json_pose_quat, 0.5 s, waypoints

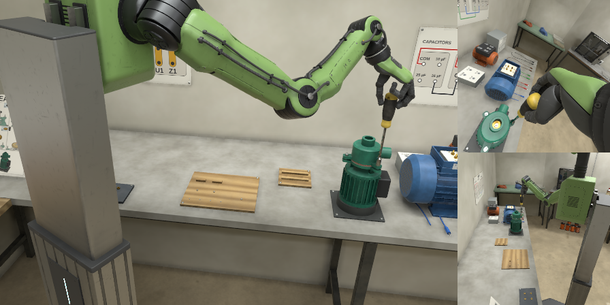R 605 -495 383, 10 5 -99, 36 -93 -1, 32, tips 15 22 124, 23 70 125, 6 67 125, -10 43 56. Base. Camera -530 -760 767, 72 52 -46, 60 -80 2
{"arm": {"position": [0.605, -0.495, 0.383], "rotation": [0.013, -0.982, -0.180, -0.054], "gripper": 0.032, "thumb": [0.015, 0.022, 0.124], "index": [0.023, 0.070, 0.125], "middle": [0.006, 0.067, 0.125], "ring": [-0.010, 0.043, 0.056]}, "base": [0.000, 0.000, 0.000]}

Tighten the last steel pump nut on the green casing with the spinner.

{"arm": {"position": [0.607, -0.494, 0.383], "rotation": [-0.043, -0.864, -0.482, 0.142], "gripper": 0.034, "index": [0.023, 0.071, 0.125], "middle": [0.006, 0.071, 0.125], "ring": [-0.010, 0.041, 0.062]}, "base": [0.000, 0.000, -0.001]}
